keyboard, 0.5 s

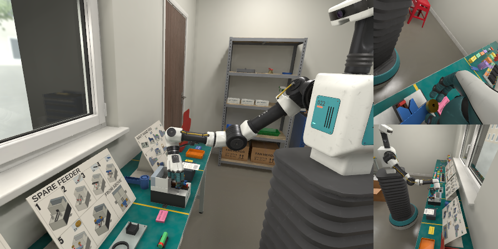R -20 550 891, 0 100 1, 25 1 -97, 28, tips 15 26 124, 24 69 125, 6 69 125, -10 42 57, -22 41 52. Base. Camera 1424, 1 27 96, 100 -4 0

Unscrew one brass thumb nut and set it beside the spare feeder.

> d3 r8 e53 z6 middle 0 -1 1 ring 0 0 4 little 1 -2 3
